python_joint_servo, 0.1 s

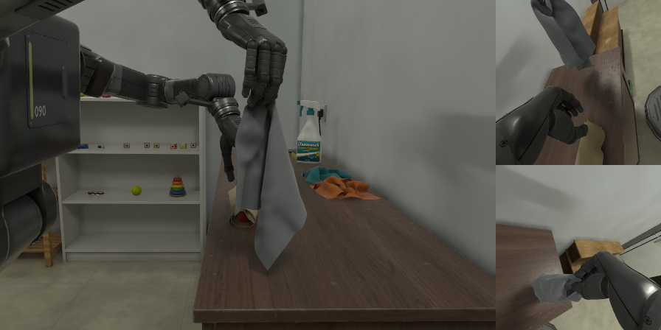R joints 117 8 -91 99 86 -115 130, 427 -10 1093, 0 0 -100, 70 -71 0, 0, tips 15 42 125, 21 54 126, 3 50 125, -13 47 122, -28 49 109. L joints 66 69 -67 126 81 -56 0, 388 196 917, 0 0 -100, -58 82 0, 24, tips 15 -27 124, 21 -66 125, 4 -66 125, -12 -67 121, -28 -69 109. Torso joints 276. Base. Camera 377 -670 1108, 4 98 -18, 100 -4 1
right.servo_j([2.035, 0.144, -1.584, 1.726, 1.500, -2.002, 2.261])
right.gripper.move(0.000)
right.move_thumb(0.015, 0.042, 0.125)
right.move_index(0.021, 0.054, 0.126)
right.move_middle(0.003, 0.050, 0.125)
right.move_ring(-0.013, 0.047, 0.122)
right.move_little(-0.028, 0.049, 0.109)
left.servo_j([1.144, 1.211, -1.172, 2.198, 1.409, -0.976, -0.006])
left.gripper.move(0.024)
left.move_thumb(0.015, -0.027, 0.124)
left.move_index(0.021, -0.066, 0.125)
left.move_middle(0.004, -0.066, 0.125)
left.move_ring(-0.012, -0.067, 0.121)
left.move_little(-0.028, -0.069, 0.109)
torso.move(0.276)
base.move(0.000, 0.000, 0.000)

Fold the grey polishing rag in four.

right.move_thumb(0.018, 0.064, 0.115)
right.move_index(0.020, 0.039, 0.120)
right.move_middle(0.004, 0.044, 0.122)
right.move_little(-0.028, 0.050, 0.109)
left.move_middle(0.004, -0.067, 0.125)
left.move_ring(-0.012, -0.067, 0.122)
